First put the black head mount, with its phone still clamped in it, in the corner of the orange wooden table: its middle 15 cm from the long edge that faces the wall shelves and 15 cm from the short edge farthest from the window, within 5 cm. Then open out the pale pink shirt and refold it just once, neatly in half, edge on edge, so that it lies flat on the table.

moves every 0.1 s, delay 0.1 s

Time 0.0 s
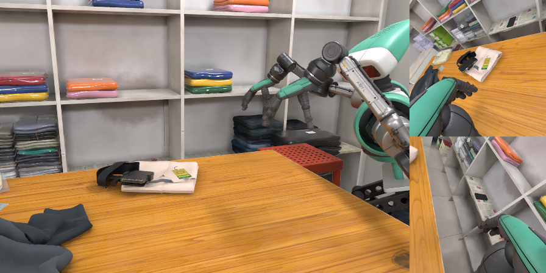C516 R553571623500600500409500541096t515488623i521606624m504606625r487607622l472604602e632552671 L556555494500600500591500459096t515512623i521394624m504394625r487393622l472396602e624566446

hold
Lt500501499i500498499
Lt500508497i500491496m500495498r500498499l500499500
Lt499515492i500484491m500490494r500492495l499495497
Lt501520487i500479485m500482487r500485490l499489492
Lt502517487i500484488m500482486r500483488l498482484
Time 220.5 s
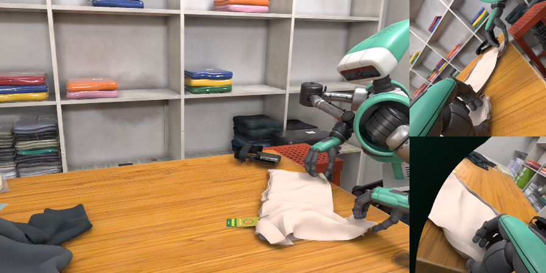C516 R598611542489596473403484481029t515525625i521569625m504569625r488569622l472571609e614558644 L605611460466590529546542422029t515475624i521431625m504431625r487431622l473429609e686601479

R502480505 L507475494t501489498i500504499m500503499
R502477506e504487508 L507473494i500504499
R501476507e505487509 L504473494498500498500t499506501i500499500m500499500r500497500l500496500
R500476508e506488510 L499474495494500496500m500498501r500496500l500496500
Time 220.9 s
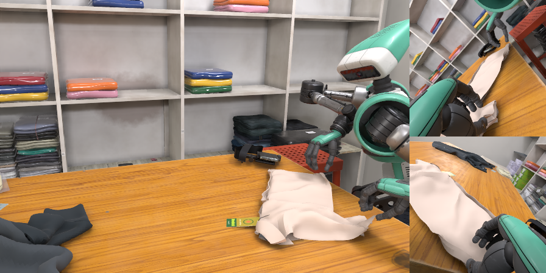C516 R599604544489596473403484481028t515525624i521569625m504568625r488569622l472571609e615555646 L607602458466590529546542422017t516465623i521434624m504433624r487435622l473433609e687598477

R499474511e507489513 L494474495490500494500
R497471513e509487515 L490473496487500492500
R496471513 L488474497486500491500
R497474510 L489477498487500492500
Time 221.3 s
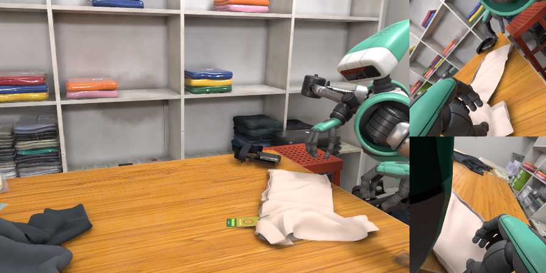C516 R598592549489596473403484482028t515525624i521569625m504568625r488569622l472571609e619549653 L605590455475596515550526417028t515474624i521432625m504431625r487431622l473429609e685586467

R499484507 L492486498492500495500
R499493503 L496493499
hold
hold
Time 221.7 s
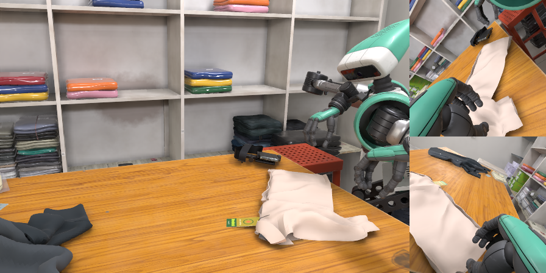C516 R598586551489596473403484481028t515525624i521569625m504568625r488569622l472571609e620547654 L603586454481598505551514415028t515474624i521432625m504431625r487431622l473429609e684581464

L499500500499499500500t500501500
L493501500500494499500t500507500i500494500m500494500r500494500l500494500
L485502500500488498500t500512500i500488500m500489500r500488500l500488500
L479504501501484498500t501516500i500484500m500484500r500484500l500484500e496503498
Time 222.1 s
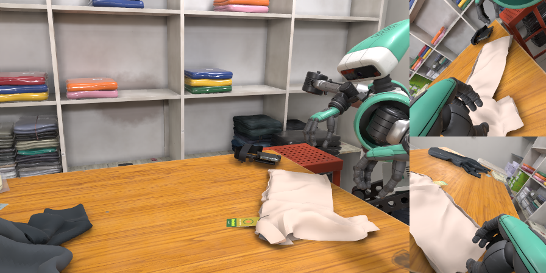C516 R598586551489596473403484481028t515525624i521569625m504568625r488569622l472571609e620547654 L601586454481598504553514417031t514476624i521431625m504430625r487430622l473428609e684581464

R500499500 L477504501501483498500t501518500i500483500m500483500r500484500l500485499e493508497
L476504501501482498500t500518500i500483500m500483500r500483500l500488497e489514495
L475503501500481497500t500518500i500483500m500483500r500483500l500487495e488511494
L475504501500481497500t500515499i500488500m500484500r500485499e491506494
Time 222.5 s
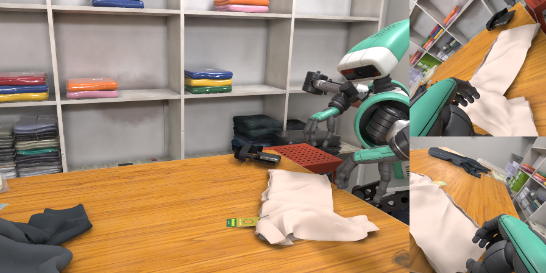C516 R598586551489596473403484481028t515525624i521569625m504568625r488569622l472571609e620547654 L593587455484599502572512431073t515497625i521409625m504409626r487409622l473408608e681584463

Re500501500 L475504501500482498500e490505495
R500499500 L476503501500482498500t500504499i500496499r500495500l499494497e488506494
L476503501501482498500e489502493
L476504501501481498500e492496493
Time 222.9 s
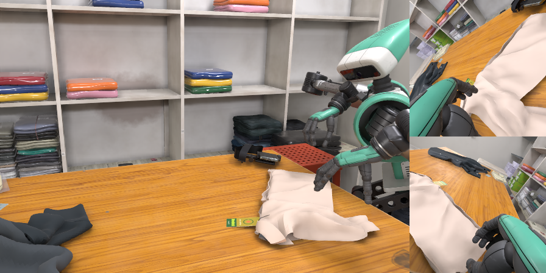C516 R598586551489596473403484481028t515525624i521569625m504568625r488569622l472571609e620548654 L581589455489599498589509455096t515512623i521396625m503394626r487393622l472398604e675586460

L475504501500481498500e489496492
L475504501500482498500e485501491
L476505501500482498500e483498490
Re501497500 L478508501500483498500e486496491
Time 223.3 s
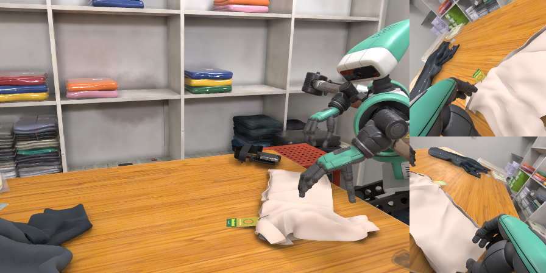C516 R598586551489596473403484481028t515525624i521569625m504568625r488569622l472571609e620548654 L571591456493600497598506480096t515512623i521394624m503394626r487393622l472396602e669585456

L479513501500486498500e484501493
L480519501500492499500e484508496
L482526501
L484528502500499500500
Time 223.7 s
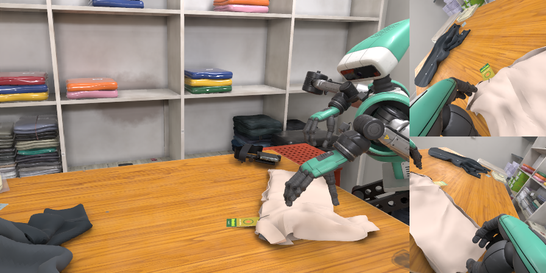C516 R598586551489596473403484481028t515525624i521569625m504568625r488569622l472571609e620547654 L563597456497600496600503496096t515512623i521394624m503394626r487393622l472396602e664587454

L488527501
L494523501
L498518500
L500515500
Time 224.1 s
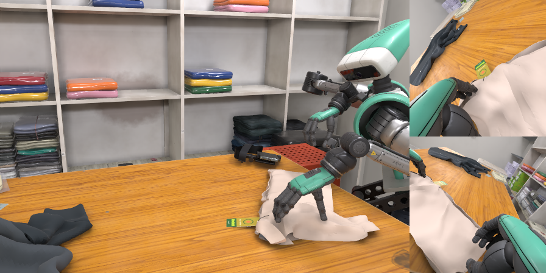C516 R598586551489596473403484481028t515525624i521569625m504568625r488569622l472571609e620547654 L559607457497600497600503497096t515512623i521394624m503394626r487393622l472396602e663588454

L501514500
L501509500
L500504500
hold
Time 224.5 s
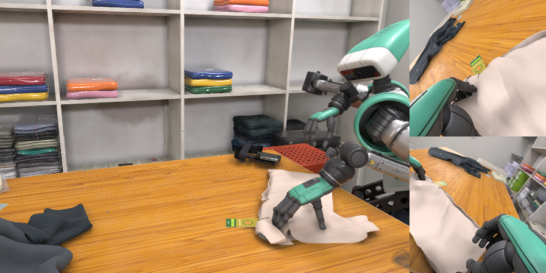C516 R598586551489596473403484481028t515525624i521569625m504568625r488569622l472571609e620547654 L559612457496600497600504497096t515512623i521394624m503393626r487393622l472396602e665589455

L500500500
Lm501501500
hold
Lm501501499
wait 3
L500501500m499499501
L500505500500500498500
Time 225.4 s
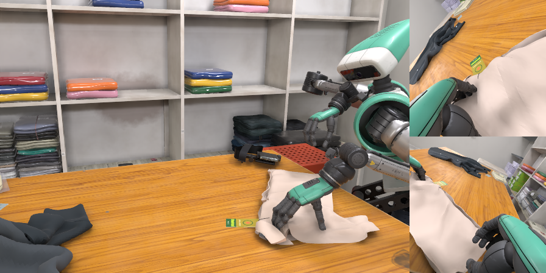C516 R598586551489596473403484481028t515525624i521569625m504568625r488569622l472571609e620547654 L559612457496600497600504497096t515512623i521394624m505394625r487393622l472396602e665589455

L500508500500500497500
L500508500i501501500
L500506499m500501500
L500504499
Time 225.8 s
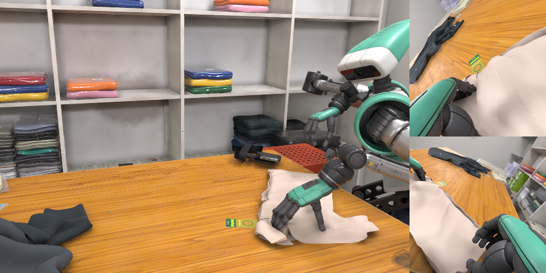C516 R598586551489596473403484481028t515525624i521569625m504568625r488569622l472571609e620547654 L559613457497600496600503497096t515512623i521393624m504393625r487393622l472396602e664589455

L500504498i500502501
L498504494500501498500t500498500i500501500m500500501r500502500l500501501
L497504488500502498500t500493502i500503501m500501501r500504500l500502501
L496504485500503498500t500489503i499505502m500503501l500502501
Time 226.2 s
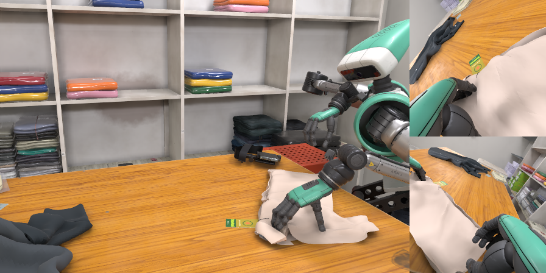C516 R598586551489596473403484481028t515525624i521569625m504568625r488569622l472571609e620548654 L558613456497600496600503496096t515511623i521393624m505394625r487394622l472397603e664589455

L496504484t500487503i499507503m499506501r500505500l500503502
L496504484500502498500t500493502i500505502m499504501r500504500
L496504485500502498500t499498500m499504500r500504500l500503502
L496505485500503498500t499501500m499502500
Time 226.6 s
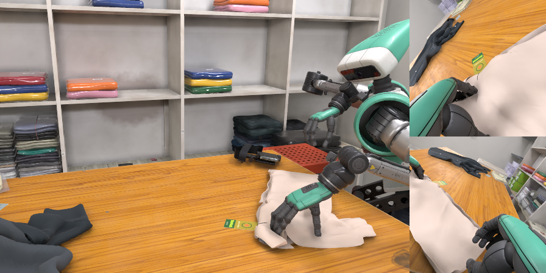C516 R598586551489596473403484481028t515525624i521569625m504568625r488569622l472571609e620547654 L556613451497600496600503492089t516502626i521399626m505397625r487400622l472400605e661589454

L496504484t499502499r500502500
L496504483500502498500l500501500
L496504485500502498500t499501500i499500500
L497504490t499501500
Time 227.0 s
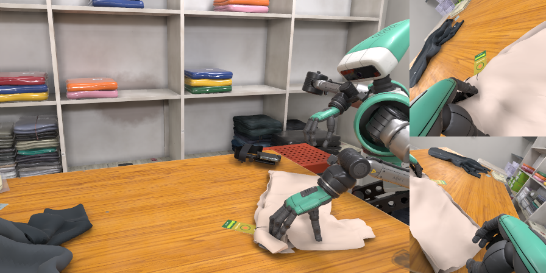C516 R598586551489596473403484481028t515525624i521569625m504568625r488569622l472571609e620547654 L554613445497600497599502488091t516504625i521399626m505398625r487402622l473404607e658588453

Lt499502500i500499500
hold
hold
L500498499
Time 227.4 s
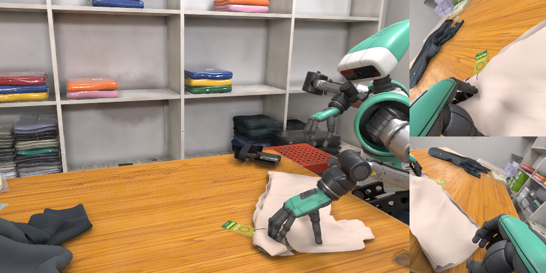C516 R598586551489596473403484481028t515525624i521569625m504568625r488569622l472571609e620547654 L554613444497600497599502487092t515505625i521398626m505398625r487402622l473406607e658588453

L500491499t500501500
L501482501
L502474503t500506498i500496498m499495500r500492500l500493497
L504469504m500495500
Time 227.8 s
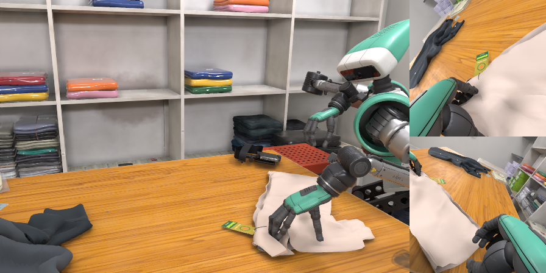C516 R598586551489596473403484481028t515525624i521569625m504568625r488569622l472571609e620547654 L554608444498600497599501488093t515507625i521399626m504398625r487402622l473406607e656587451

L506468503500501500500r500493500l499493497
L511471501500505500500l499494497
L515476499500510501500l499496498e501495499
L520480497500515501500
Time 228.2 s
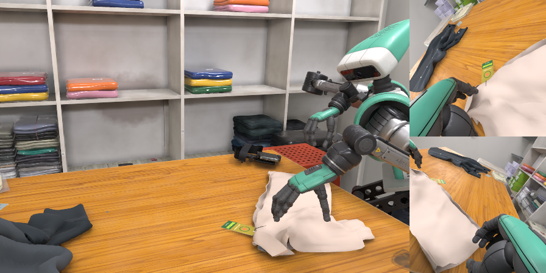C516 R598586551489596473403484481028t515525624i521569625m504568625r488569622l472571609e620547654 L557596444498600496599501483096t515512623i521399626m504394625r487393622l472397603e656585451

L523482495501518502500
L525482494501519502500
L526483493500518502500
L526483493500518501500
